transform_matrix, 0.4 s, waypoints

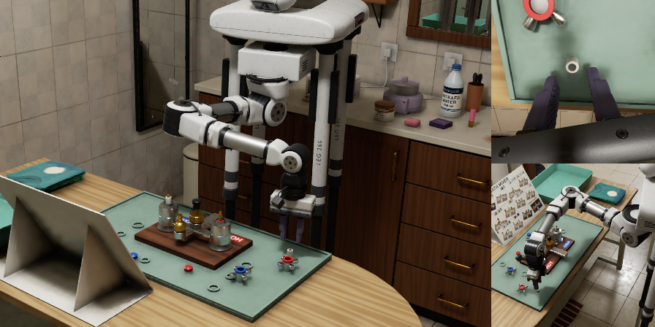R 638 214 69, 0 0 -100, 3 -100 0, 32. Base. Camera 2271 661 935, -88 -31 -36, -35 94 3
matrix: 1.000 0.027 -0.005 0.638 0.027 -1.000 0.000 0.214 -0.005 -0.001 -1.000 0.069; gripper: 0.032
base: 0.000 0.000 0.000

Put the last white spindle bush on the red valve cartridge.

matrix: 1.000 0.028 -0.003 0.641 0.028 -1.000 0.004 0.215 -0.003 -0.004 -1.000 0.032
